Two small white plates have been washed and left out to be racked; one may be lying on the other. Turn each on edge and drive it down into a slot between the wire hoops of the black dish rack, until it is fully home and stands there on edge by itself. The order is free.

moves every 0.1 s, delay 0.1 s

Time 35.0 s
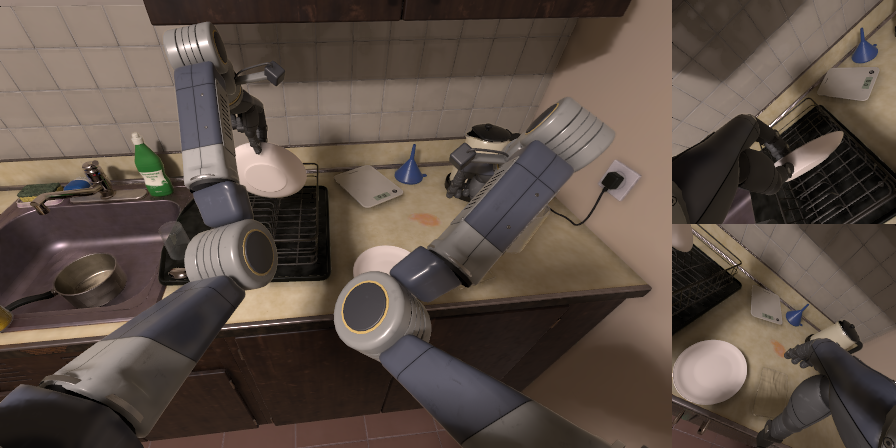C542 R561590362500600500495500600096t515488623i521606624m504606625r487607622l472604602e514580299 L457577403503600496495497400000t515458623i521445624m507446624r490457556l478458551e464572320

L488499506498496502500m499513492
hold
hold
Li498514493m501515491
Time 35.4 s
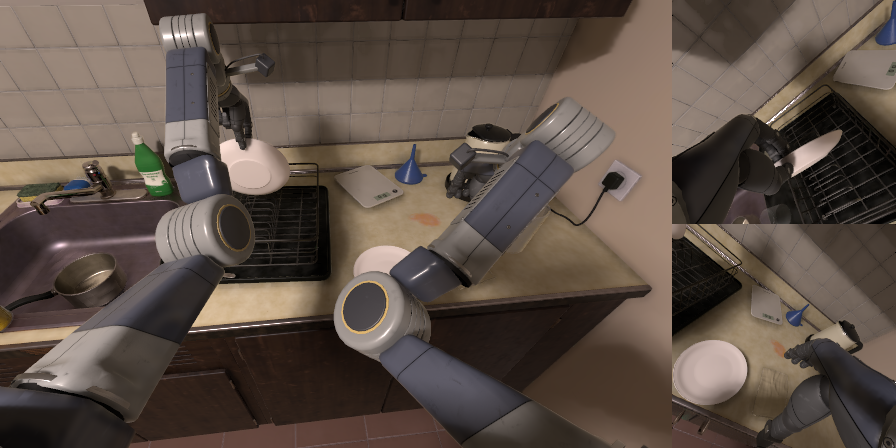C542 R561590362500600500495500600096t515488623i521606624m504606625r487607622l472604602e514580299 L450577407501600491503491400000t514458622i522445624m504446624r490457556l478458551e459566322

hold
L502498498
Lm498512493
L502498497
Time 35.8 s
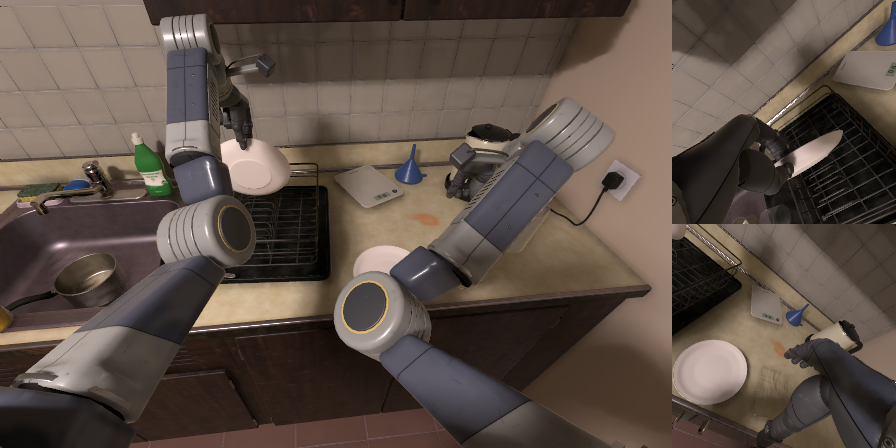C542 R561590362500600500495500600096t515488623i521606624m504606625r487607622l472604602e514580299 L450577407500600492503492400000t515459623i522445624m508446624r490457556l478458551e459566321

hold
L501498498
hold
L500501497
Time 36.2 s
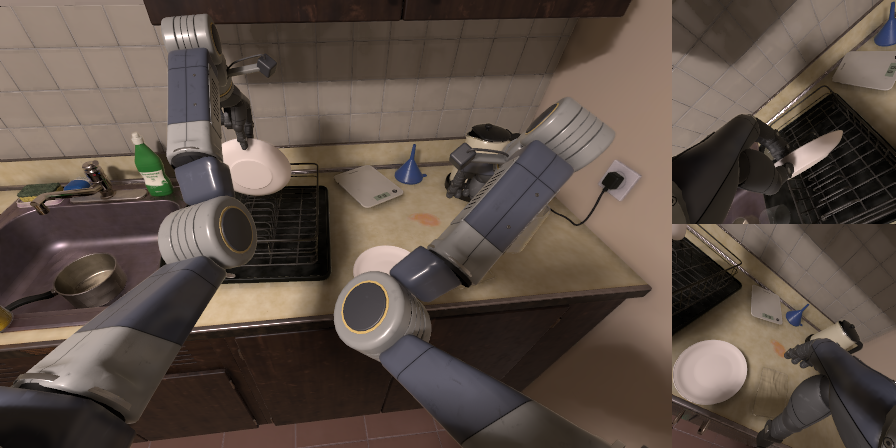C542 R561590362500600500495500600096t515488623i521606624m504606625r487607622l472604602e514580299 L451577407500600492503492400000t515458623i522445624m508446624r490457556l478458551e459566321

L499509494500500499500
L498516491500501498500
L497519491501502497500e505519496
L498520492
